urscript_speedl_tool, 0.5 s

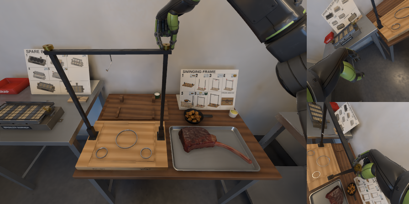R 43 136 448, 1 100 1, -63 0 77, 0, tips 1 35 124, 28 54 124, 7 44 70, -10 42 61, -21 41 56. L -577 412 74, 1 100 -1, 9 -2 -100, 42, tips 15 -18 124, 24 -75 125, 7 -76 125, -10 -40 66, -22 -39 60. Base. Head 0 41. Camera 1436, 0 65 76, 100 0 0

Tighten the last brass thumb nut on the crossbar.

speedl(in_tool([0.001, 0.001, 0.000, 0.00, 0.00, 0.00]), a=5) # right
rq_move(255) # right
set_thumb([0.013, -0.006, -0.003]) # right
set_index([-0.012, 0.008, -0.001]) # right
set_middle([0.000, 0.000, 0.000]) # right
set_ring([0.000, 0.000, 0.000]) # right
set_little([0.000, 0.000, 0.000]) # right
speedl(in_tool([0.000, 0.000, 0.000, 0.00, 0.00, 0.00]), a=5) # left
rq_move(142) # left
set_thumb([0.000, 0.000, 0.000]) # left
set_index([0.000, 0.000, 0.000]) # left
set_middle([0.000, 0.000, 0.000]) # left
set_ring([0.000, 0.000, 0.000]) # left
set_little([0.000, 0.000, 0.000]) # left
set_base([0.000, 0.000, 0.000])
set_head([0.00, 0.00])
